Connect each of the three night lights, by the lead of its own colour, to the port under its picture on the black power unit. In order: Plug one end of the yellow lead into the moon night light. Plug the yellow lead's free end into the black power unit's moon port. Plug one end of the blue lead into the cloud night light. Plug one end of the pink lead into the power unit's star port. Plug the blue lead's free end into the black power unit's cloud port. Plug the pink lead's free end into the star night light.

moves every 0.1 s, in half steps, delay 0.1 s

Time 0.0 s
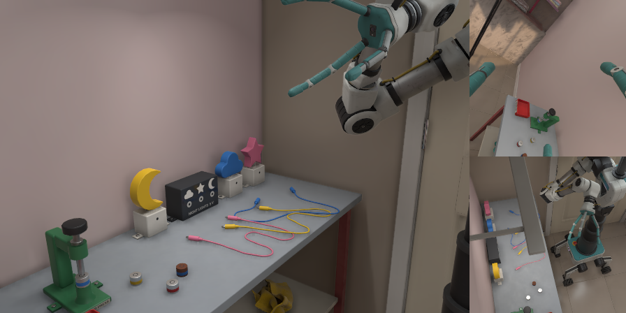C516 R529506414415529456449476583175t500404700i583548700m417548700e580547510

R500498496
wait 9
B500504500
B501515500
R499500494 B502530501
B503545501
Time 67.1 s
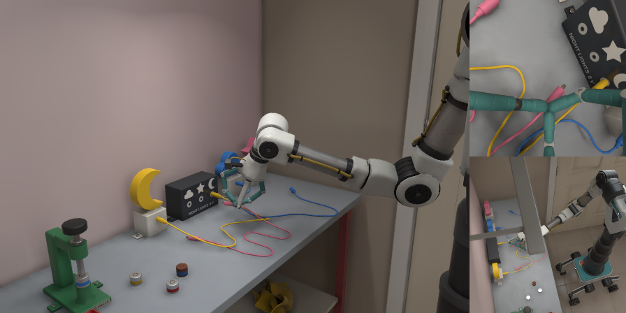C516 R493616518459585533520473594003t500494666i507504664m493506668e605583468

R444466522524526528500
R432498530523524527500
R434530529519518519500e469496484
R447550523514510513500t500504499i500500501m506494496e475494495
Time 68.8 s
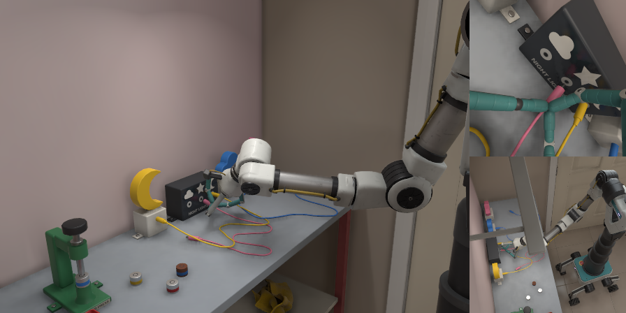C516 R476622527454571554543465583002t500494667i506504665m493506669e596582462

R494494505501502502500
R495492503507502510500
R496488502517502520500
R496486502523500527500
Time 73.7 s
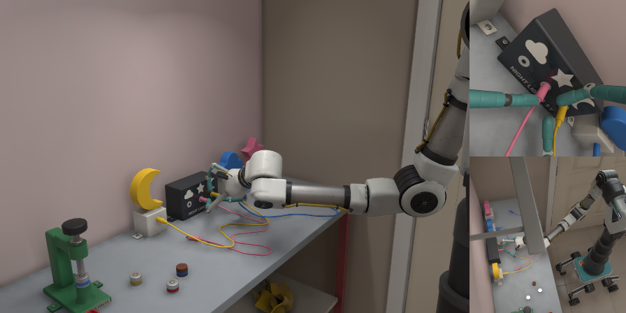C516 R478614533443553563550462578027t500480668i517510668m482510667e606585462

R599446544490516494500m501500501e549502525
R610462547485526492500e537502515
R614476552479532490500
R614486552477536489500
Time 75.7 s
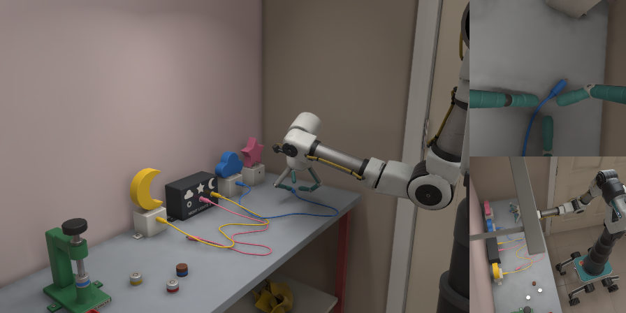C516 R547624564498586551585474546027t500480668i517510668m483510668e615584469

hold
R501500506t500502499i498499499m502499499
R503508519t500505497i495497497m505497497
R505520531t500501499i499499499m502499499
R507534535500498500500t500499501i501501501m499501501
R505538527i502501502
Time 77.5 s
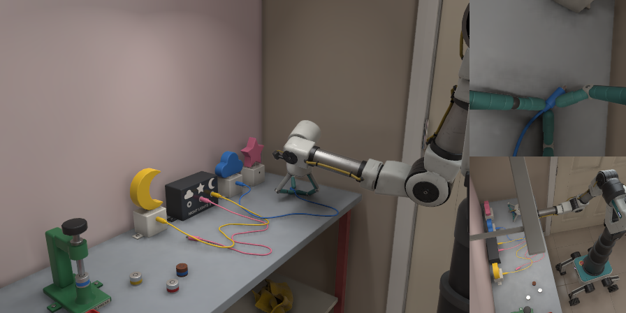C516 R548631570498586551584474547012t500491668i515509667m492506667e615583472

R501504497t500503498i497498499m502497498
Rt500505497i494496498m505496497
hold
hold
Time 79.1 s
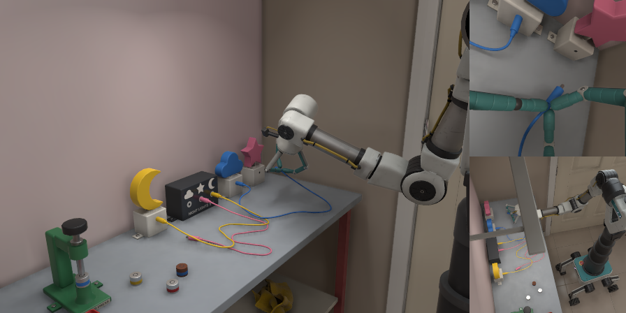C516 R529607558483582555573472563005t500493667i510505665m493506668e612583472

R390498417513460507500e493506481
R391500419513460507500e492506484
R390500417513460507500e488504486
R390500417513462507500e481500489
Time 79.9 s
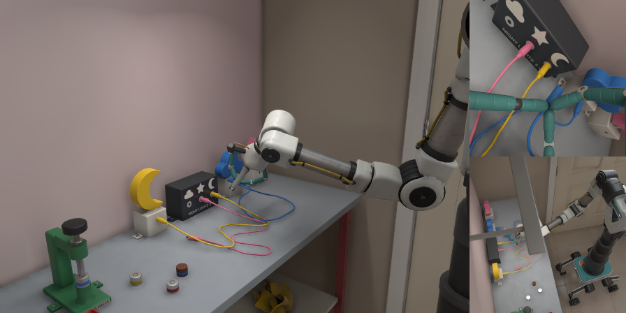C516 R490608531456572553543465583005t500494667i510505665m493506668e605583467

R396538425e441492472
R407550433t500503499i500500501
R424556444501498502500t500502499i501501501m503496497
R447552458
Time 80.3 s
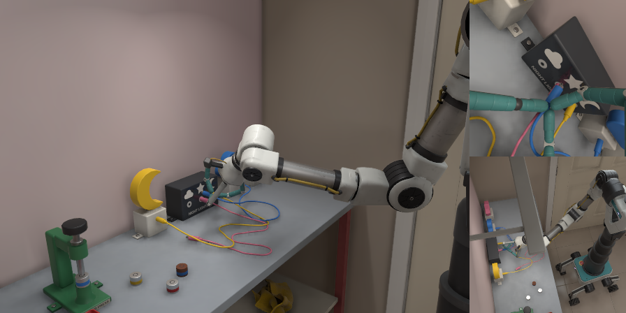C516 R474615520453571552540464585005t500494667i510505665m493506668e595582461

R465540471m504496497
R480524483
hold
hold
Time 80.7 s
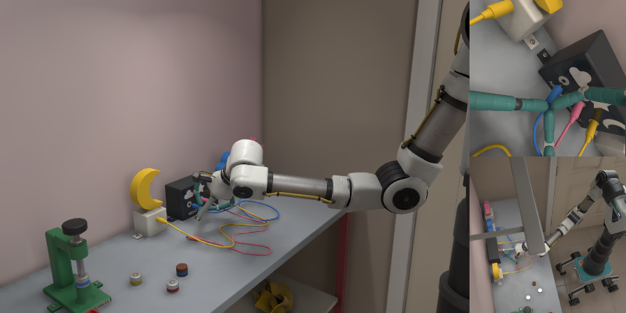C516 R469621517452571552539464585006t500494667i510506666m493506668e592581459

hold
hold
R499498498500512500500
R496500500500522500500
R491498500500522500500
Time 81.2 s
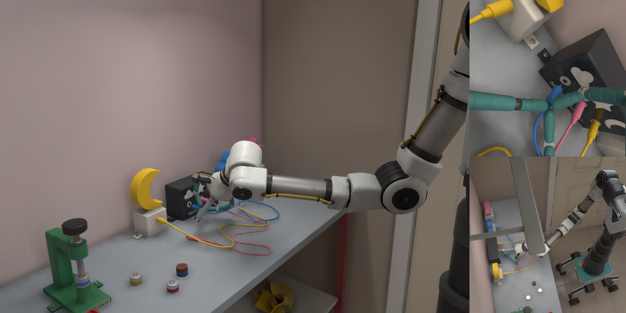C516 R469621517455571554543465583006t500494667i510506666m493506668e590581458

R492498502
R493496504500506500500
R494496505501502502500
R493494504509502509500
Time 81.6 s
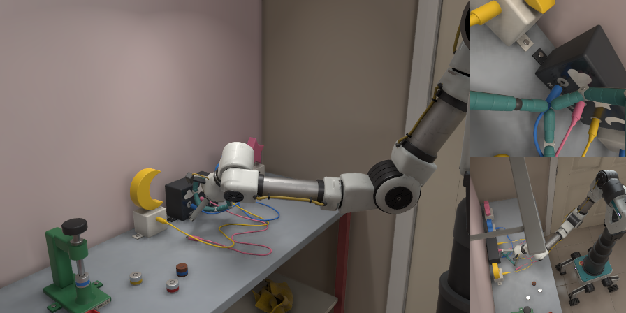C516 R468621518458571557549465580006t500494667i510506666m493506668e586580456

R495492503516500519500
R496492502523500527500
R496490502524500528500t500503499i499500500m504495497e544516507
R496492500518500522500t500504499i498499499m505495496
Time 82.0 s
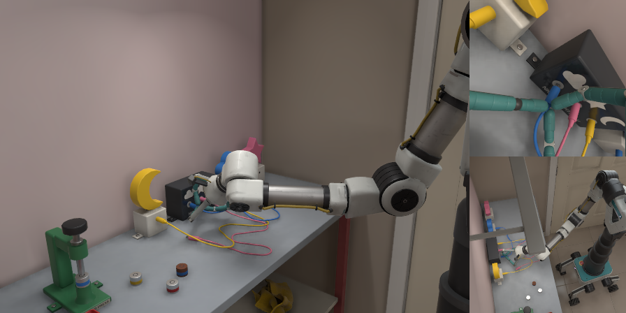C516 R467620519451559563553463576006t500494666i510506666m493506668e591582456

Rm506494496
Rt500505498i498499499
Ri498499499m508493495
Rt500505498i498499499
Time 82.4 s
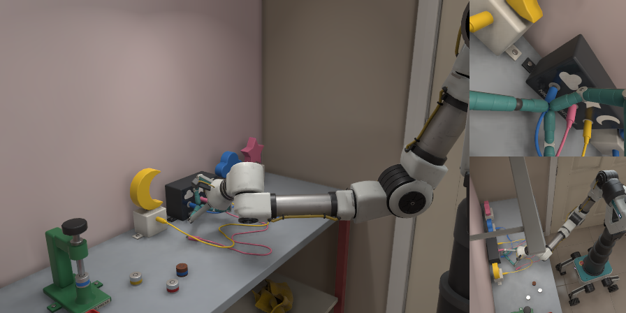C516 R467619519447554566555463575004t500494666i508505665m493507669e593583456

hold
Rt500505498
hold
hold
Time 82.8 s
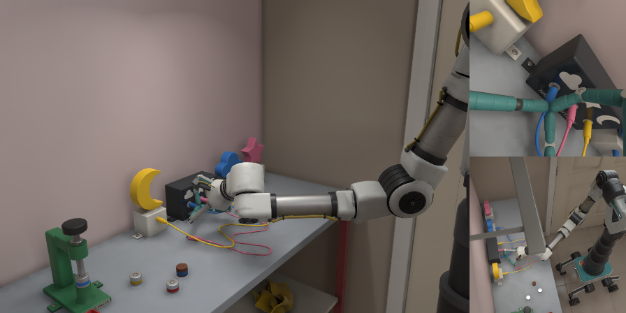C516 R467619519447554566555462575003t500495666i507504664m493507669e593583456

hold
hold
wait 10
R495496503
R490496507
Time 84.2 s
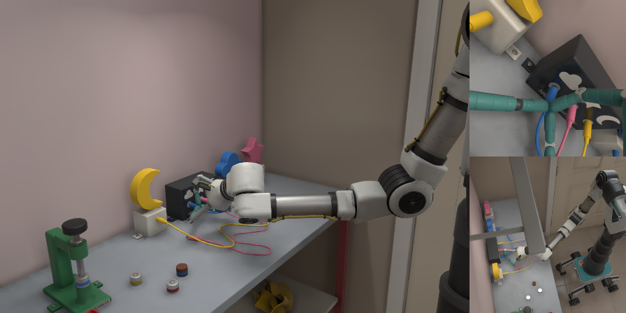C516 R466619519447554566555462575003t500495666i507504664m493507669e593582456

R486494512
R482494514
hold
hold
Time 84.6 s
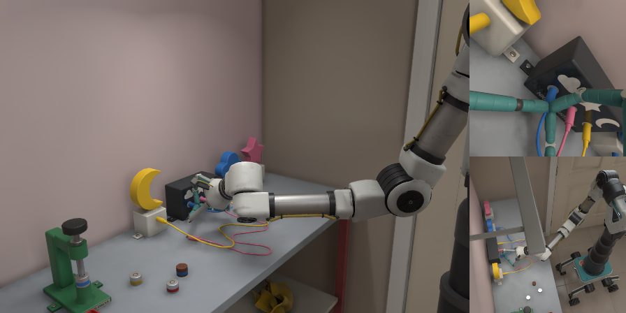C516 R465619520447554566555462575003t500495665i507504664m493508669e592582457

hold
hold
R491494514
R487494518
hold
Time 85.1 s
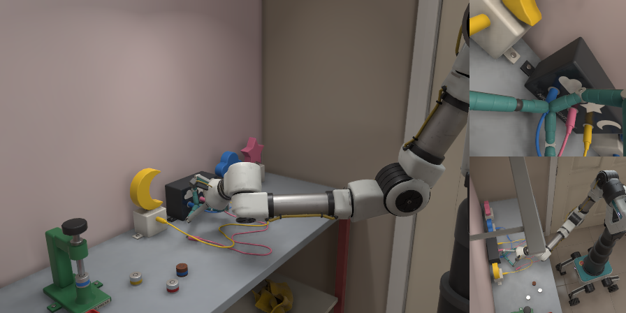C516 R465619520447554566555462575003t500495665i507504664m493508668e591582457

R488492515
R493494508
R500496500t500503501i501500501m506492496
R502496499t500499502i504502502m502495497
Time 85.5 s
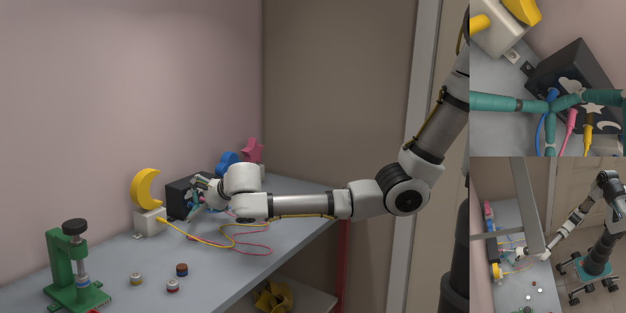C516 R465619520447553566555462575003t500495665i507504664m493508669e592582457

R502498499t500491502i507504503m495499498
R501498497t500486502i509505502m491502498
R502496495t500487502m490503500
R504482487t500494501m492503501
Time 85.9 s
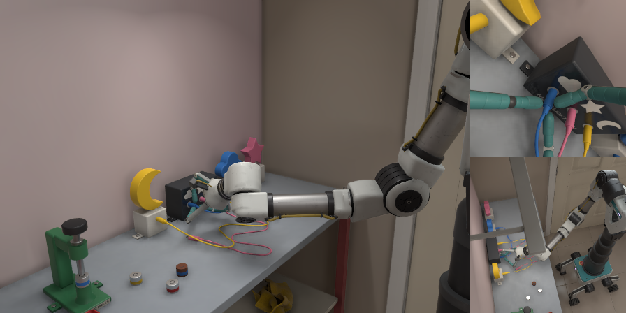C516 R465619520447554566555463575024t500481667i516509667m485509667e592582457

R507468478500498500500t500499500
R513448460495494496500m497501500
R518434439493490490500m499500500e514506488
R524436420488482481500m502500500
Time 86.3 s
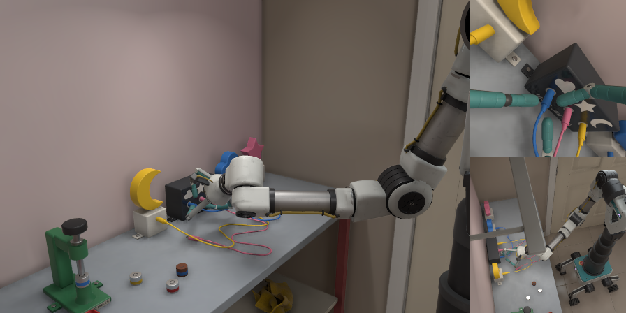C516 R466612515447556563552463577029t500480668i517510667m480511668e593583455

R527450408485474476500m502499500
R527472403481470472500m502499500
R528488405478468471500
R525508409477468469500
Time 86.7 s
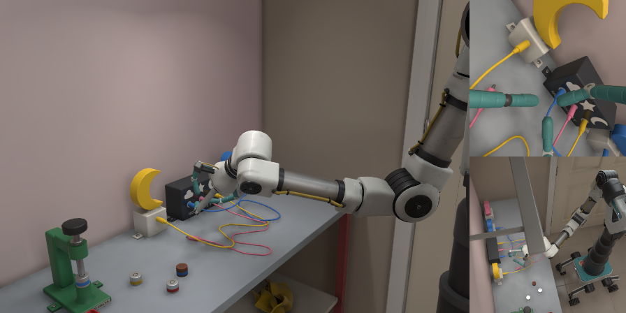C516 R471607499447569549535465587027t500480668i517510667m483510667e595584452

R522528417477468469500e494498501
R518552430480470470500e495498507
R515568445482472473500e497498511
R509568461485480480500e499498507
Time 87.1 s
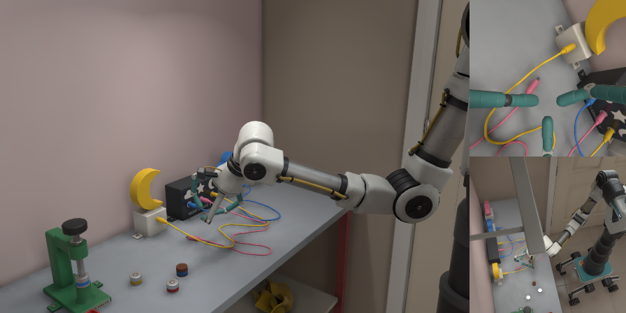C516 R474615486453582532513471595027t500480668i517510667m483510667e594584452

R507558474492488488500
R504536487
hold
hold
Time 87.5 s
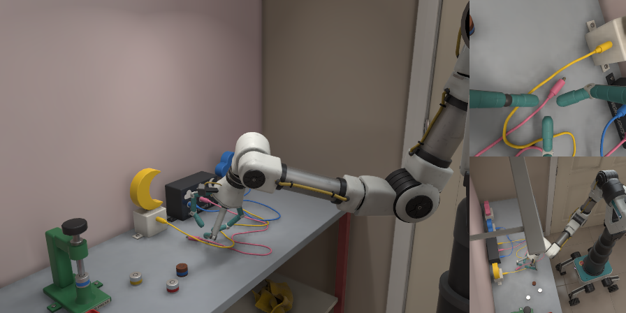C516 R476624483456586526507474596027t500480668i517510667m483510667e595584452

hold
hold
R495498503498500496500t500501500m501500500
R487500509496500493500t500503498i497498498m504498498
R477508516492500488500t500502500i499499500m502499500
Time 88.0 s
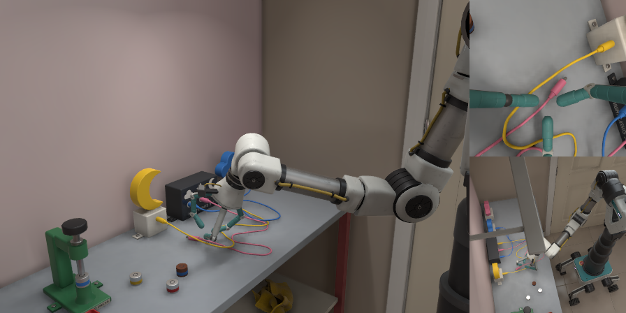C516 R475624484457586526506475597025t500481667i516510666m484509667e593583453

R473518518490500485500t500501500i499499500m501499500
R476528519491500487500t500503499i496498499m503498499
R482534514495500489500t500501500i499500500m501500500
R490534507496500493500t500503499i497499499m503498499
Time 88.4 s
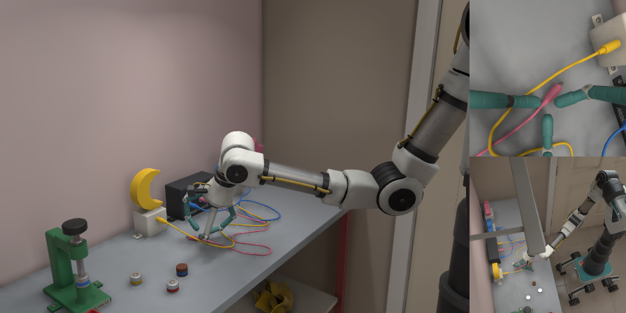C516 R471629487464591521505479598018t500484666i513508666m487507666e586580455

R496526500t500499501i501501501m498501501
R499516498m498501501
R501508497i502501502
Ri502500504
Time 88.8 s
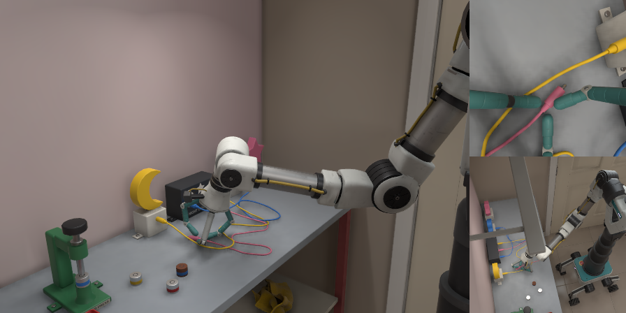C516 R471631487465591521504480598020t500484667i513508664m486508667e584579455

Rt500502500i501500503m502499500
Rt500505500i498498503m504498500
hold
Rt500504500m504498500
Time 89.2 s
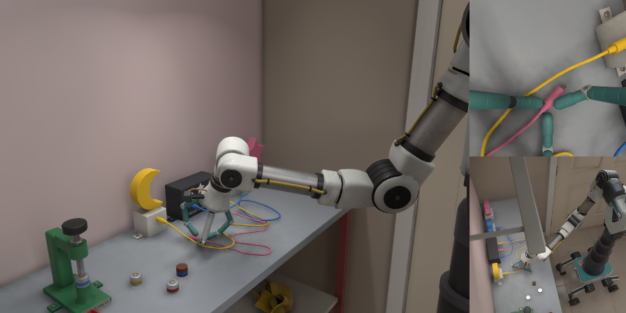C516 R470631487465591520504480598013t500488667i512507665m489506667e584579455

Rt500504501i498499503m504498501
Rt500500501m504498500
Rt500499500i497499503m504497500
Rm500500499
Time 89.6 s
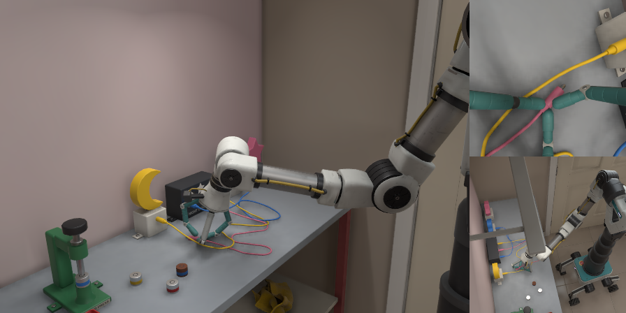C516 R470631487465591521504480598010t500489668i512506665m493505668e584579455

Rm500500499
hold
Rt500501499i500501502m501499500
Rt500504498i498499501m504498498
Rt500506496i495498499m506496496
Ri494497499m506496496
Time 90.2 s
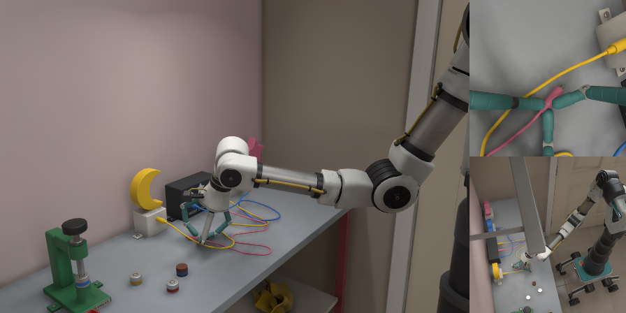C516 R470631487465591520504480598008t500490666i512506664m493505667e584579455

hold
hold
hold
R501492497t500504499
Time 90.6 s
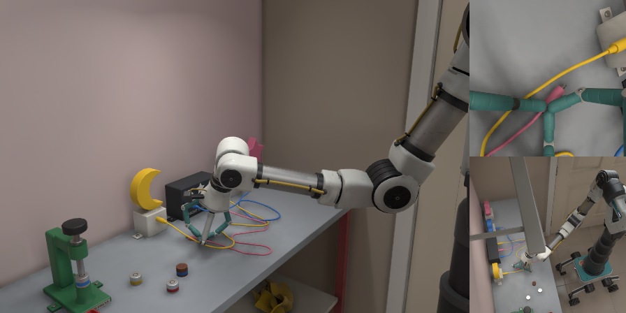C516 R471631487465591520504480598002t500492665i506503661m494505667e584579455

R501476497
R502448499m506494496
R504420503t500502500i501501503m504495498e491494514
R512396514504502503500e492492520
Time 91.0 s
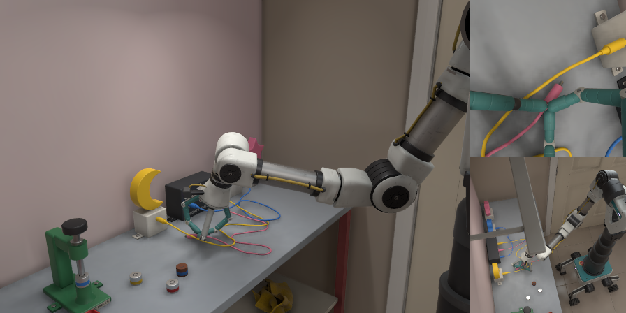C516 R471625487465591520504480598003t500492666i506503664m495506668e583579455

R522390534505504504500t500503499i500501501m504495497e500494527
R537404560506506508500i499500500e516500532
R552430584507508510500e536506540
R564460602510510511500e554512544
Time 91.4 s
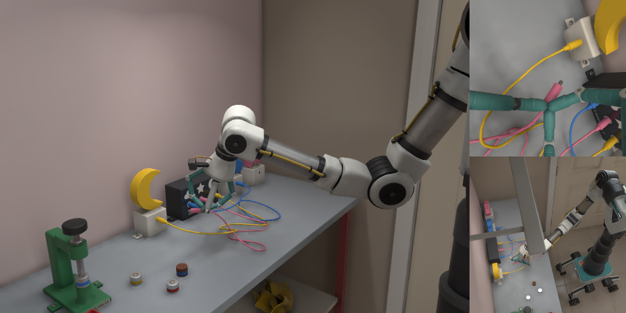C516 R475609496462589524508477597003t500492666i506503665m495505668e586578460

R568480611510512511500e565514543
R570492615511512512500e570514540
R570498615511512512500e574514539
R570500615512512514500e575510536
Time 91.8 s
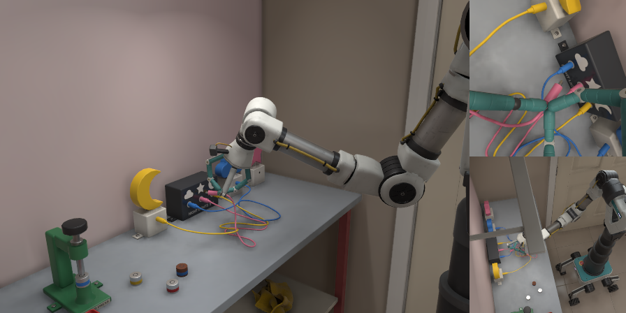C516 R486607515458585531516473595003t500492666i506503665m495505668e597581467

R570500615512512514500e574508534
R570500615512512514500e573504532
R569498613512512514500e570502532
R569500613511512512500e567498531
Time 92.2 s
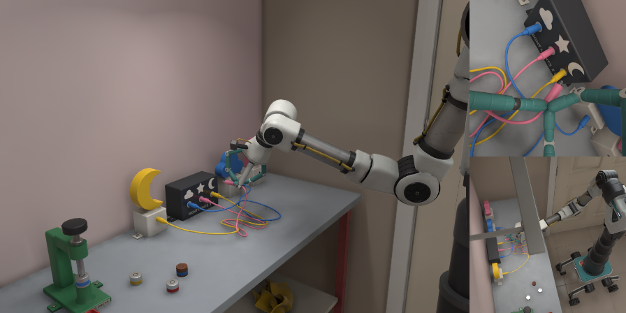C516 R498607535454579539525469592003t500492666i506503665m495505668e609582472

R570498615511512512500e563496531
R570498615511512512500e558494531
R570500615510510511500e557492532
R568506616509508509500t500503499i501501501e551488534
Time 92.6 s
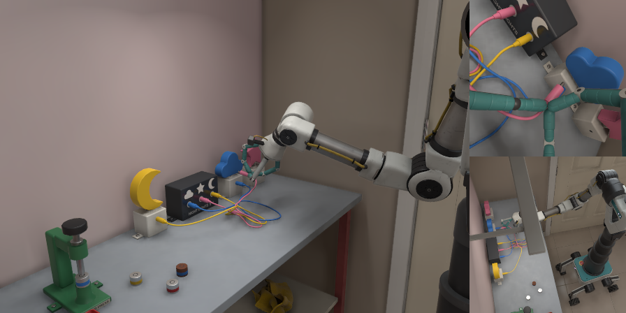C516 R509607555451574547533466588002t500492666i506503665m495505668e619581477

R567514614508508507500e546484537
R564528611m503496497
R561540606t500503499m504496497
R553550594
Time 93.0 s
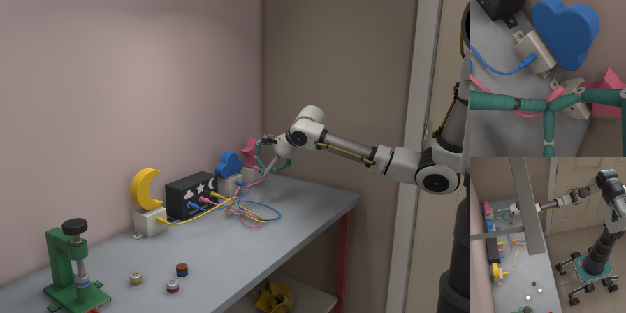C516 R519611574451571550537464586003t500492667i507504665m494505669e626579483

R545556578t500504499i499499500m505495496
R532548558
R521536536
R512520519t500504498m506494496
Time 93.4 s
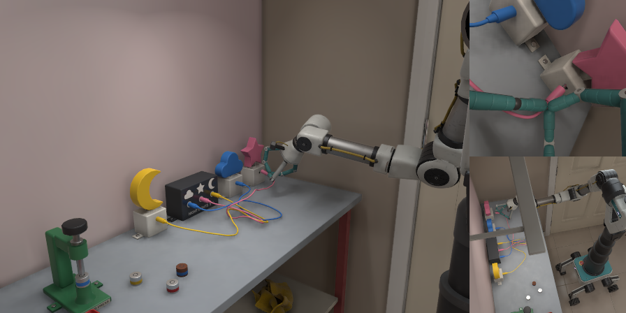C516 R525620586451571550537464586002t500492667i506503665m494506669e628577487

R506508508500500500500
hold
Rt500503499i501501501m504495497
hold
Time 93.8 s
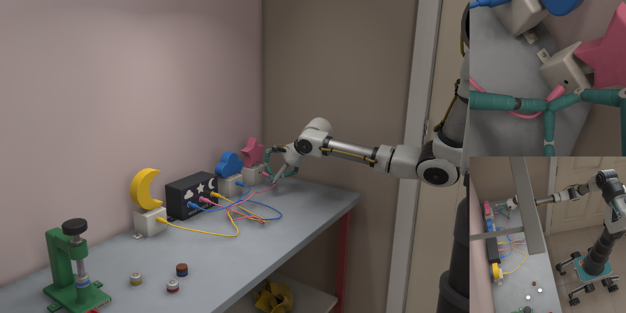C516 R526621587451571550537464586002t500492667i506503665m494506669e628576487

hold
R499502498500506500500
R497506499500512500500i499499500m505495496
R494506501t500504498i499499499m506494495
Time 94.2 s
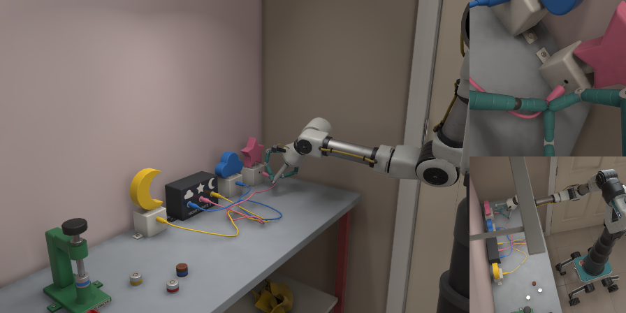C516 R526622587452571552539465585003t500493667i506504666m494506669e626577486

R492502502i498499499
R493496504t500503499i500500501m504495496
R493494504501502502500
R493490504508500512500
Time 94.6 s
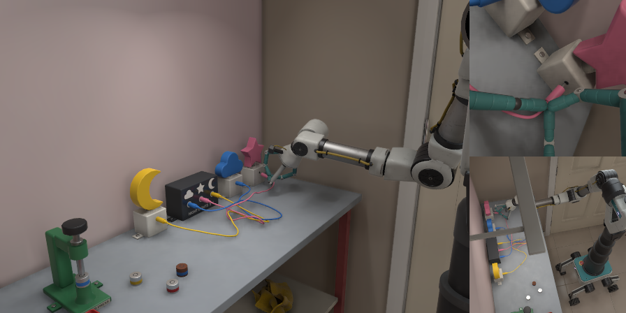C516 R525623588453571553541465584002t500492667i506503666m494505669e624577486

R494486501517500520500t500504498i500500499m506495496
R496484500523500527500i499500499m507494495
R496482500524500528500t500505498i498499499
R496484500518500522500t500505497m508494494
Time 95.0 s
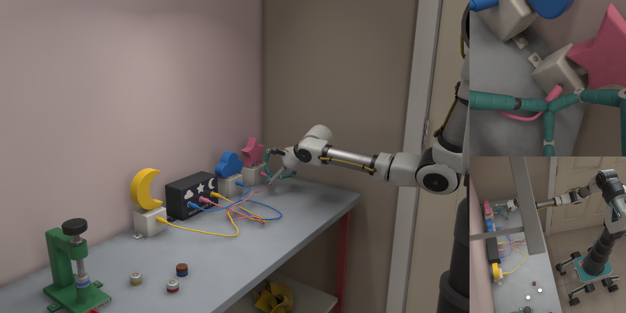C516 R524620589445559559546462580002t500493667i505503665m494505669e626580480

Rt500506497i498498499m509493494
hold
Ri498499499
hold
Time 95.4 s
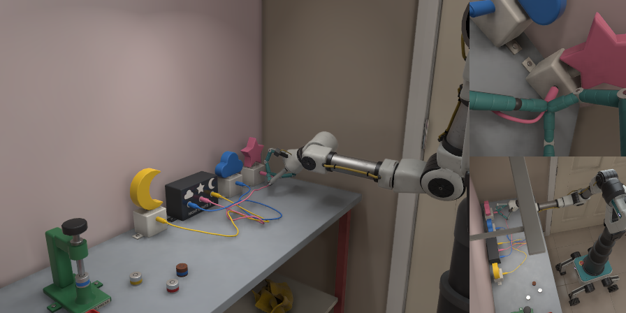C516 R523619589442553562548461579001t500493666i505503665m494506669e627582477

hold
hold
hold
hold
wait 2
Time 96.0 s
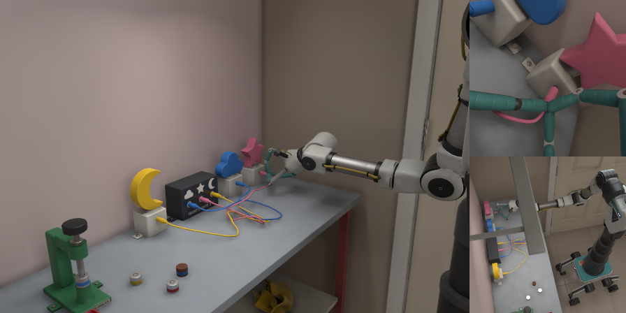C516 R523619589442553562548461579001t500493666i505503665m494506669e627582477

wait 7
R492494502
R488492506
R484492508
R481490512
hold
R486494507
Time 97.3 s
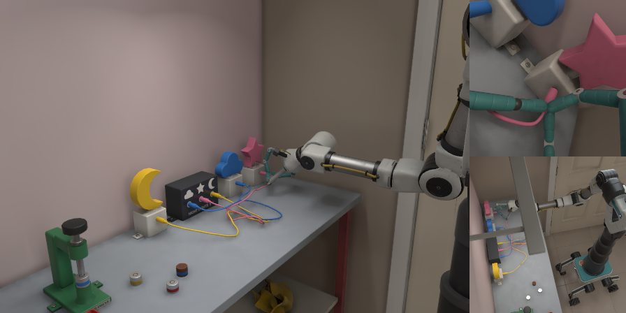C516 R522619590442553562548461579002t500493666i504503665m493506670e625581478

hold
hold
R488492506
R483492511e489490519
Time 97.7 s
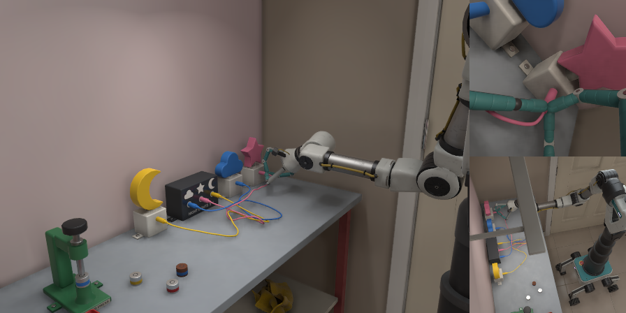C516 R522619591442553562548461579002t500493666i504503665m493506669e625581478

hold
hold
R494494505
R500496500t500505499
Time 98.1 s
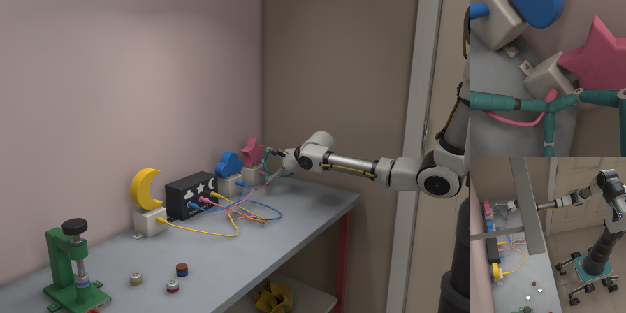C516 R521619591442553562548461579002t500493665i504503664m493506669e625581479

R501496497t500501500i502501501m505495496
R501496497t500493501i508504502m497500498
R501496497t500488502i512507503m491504499
R502494495t500488502i510506502m490504499
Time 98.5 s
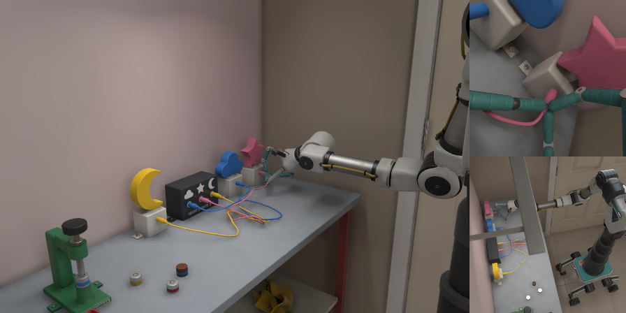C516 R521619591442553562548461579015t500486667i512507667m489507668e625581479

R504484494t500494501
R504470491
R502448479
R499432462
